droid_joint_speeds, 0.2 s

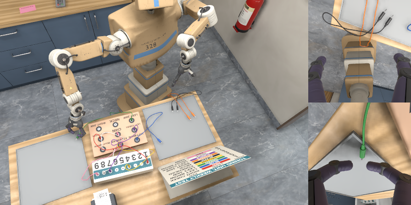R joints 19 112 -72 103 -26 -12 65, 178 -721 37, 17 -38 -91, 91 42 0, 23, tips 0 -20 130, 0 19 130. L joints 118 -14 -103 78 -76 29 -87, 347 -19 188, 0 0 -100, 0 -100 0, 126, tips 0 75 146, 0 -74 147. Torso joints 531. Base. Camera 806 -690 1310, -34 33 -88, 65 76 3

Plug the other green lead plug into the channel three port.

[-0.03, -0.19, -0.18, -0.11, 0.26, -0.12, -0.07, 0.82, 0.000, 0.000, 0.000, 0.000, 0.000, 0.000, 0.00, 0.00, 0.00, 0.00, 0.00, 0.00, 0.00, 0.00, 0.000, 0.000, 0.000, 0.000, 0.000, 0.000, 0.000, 0.000, 0.000, 0.00]
